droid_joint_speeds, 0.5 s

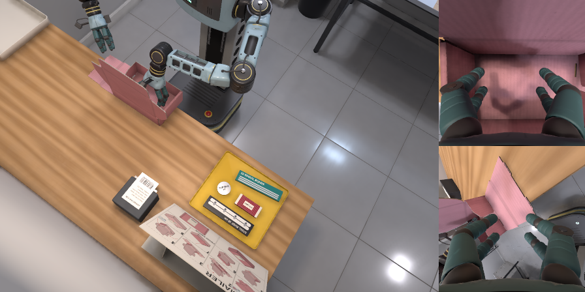R joints 75 94 -93 122 -62 39 -41, 425 -256 63, 36 63 -69, -52 -48 -70, 45, tips 18 -31 131, 19 30 131, -19 30 131, -19 -30 131. L joints 80 27 -89 105 -123 84 -9, 503 40 51, 40 -1 -92, 1 -100 2, 87, tips 19 52 131, 19 -52 131, -19 -52 131, -19 52 131. Torso joints 599. Base. Camera 972 566 1215, -37 -14 -92, -57 82 10

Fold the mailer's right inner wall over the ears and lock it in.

[0.07, 0.08, -0.24, -0.10, 0.53, -0.01, -1.46, 0.60, 0.000, 0.000, 0.000, 0.000, 0.000, 0.000, 0.000, 0.000, 0.000, 0.000, 0.000, 0.000, -0.08, -0.01, -0.07, -0.05, -0.09, -0.10, 0.02, 0.22, 0.000, 0.000, 0.000, 0.000, 0.000, 0.000, 0.000, 0.000, 0.000, 0.000, 0.000, 0.000, 0.000, 0.000, 0.000, 0.000]
